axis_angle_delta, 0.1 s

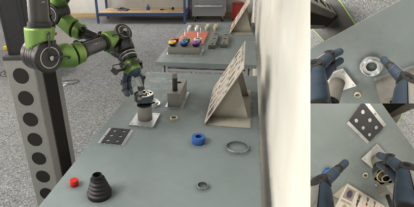R 294 -46 174, 1 0 -100, -64 77 -1, 61, tips 0 -39 146, 12 38 146, -12 39 146. L 244 243 77, 0 0 -100, 64 77 0, 82, tips 0 50 146, 12 -49 147, -12 -49 147. Base. Camera 523 -1303 706, -11 91 -41, 99 10 -5

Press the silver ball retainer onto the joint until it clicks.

right position: -0.7 -7.1 -0.5; rotation: 0.00 0.01 -1.00 10.2; gripper: 6.1; thumb: 0.0 0.1 0.0; index: 0.0 0.0 0.0; middle: 0.0 0.0 0.0
left position: 6.1 -0.9 -1.1; rotation: 0.00 0.04 1.00 0.9; gripper: 8.3; thumb: 0.0 0.0 0.0; index: 0.0 0.0 0.0; middle: 0.0 0.0 0.0
base: 0.0 0.0 0.0
